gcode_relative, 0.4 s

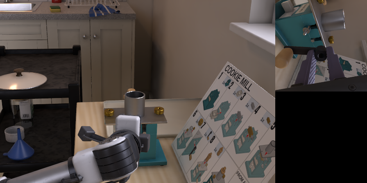R 713 -148 153, 30 92 -25, 6 24 97, 20. Base. Camera 593 -932 554, 15 92 -35, 99 -15 2

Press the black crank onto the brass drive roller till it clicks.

G91 G1 X-2.3 Y8.8 Z-35.2 A5.8 B-10.9 C9.6 S0.0
